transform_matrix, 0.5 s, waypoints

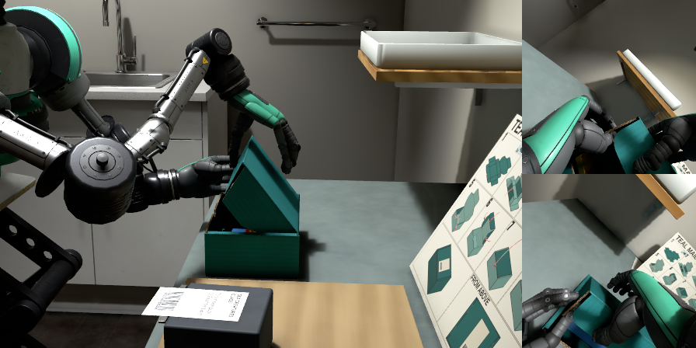R 530 25 951, -7 -1 -100, 99 9 -7, 77, tips 14 0 124, 21 92 125, 4 92 125, -13 93 121, -28 93 108. L 504 80 929, 92 -36 15, -36 -93 -2, 0, tips 15 -40 124, 21 -54 125, 4 -55 125, -12 -54 121, -28 -52 109. Base. Camera 583 -1133 1245, -4 96 -26, 100 5 1
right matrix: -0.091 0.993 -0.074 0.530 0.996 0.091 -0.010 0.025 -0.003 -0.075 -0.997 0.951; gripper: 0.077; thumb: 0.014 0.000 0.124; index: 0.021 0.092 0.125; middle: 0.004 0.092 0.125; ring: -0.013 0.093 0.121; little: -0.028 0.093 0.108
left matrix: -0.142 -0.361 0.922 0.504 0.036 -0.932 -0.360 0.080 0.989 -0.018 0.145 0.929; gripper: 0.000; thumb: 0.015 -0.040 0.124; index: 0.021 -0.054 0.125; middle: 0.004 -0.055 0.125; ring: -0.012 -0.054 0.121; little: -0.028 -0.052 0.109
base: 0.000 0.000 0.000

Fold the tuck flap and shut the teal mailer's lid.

right matrix: -0.091 0.991 -0.095 0.525 0.996 0.091 -0.007 0.025 0.002 -0.095 -0.995 0.954; gripper: 0.058; thumb: 0.016 0.009 0.125; index: 0.021 0.091 0.125
left matrix: -0.141 -0.365 0.920 0.504 0.039 -0.931 -0.363 0.081 0.989 -0.015 0.146 0.929; gripper: 0.001; thumb: 0.015 -0.038 0.124; index: 0.021 -0.055 0.125; middle: 0.004 -0.056 0.125; ring: -0.012 -0.055 0.121
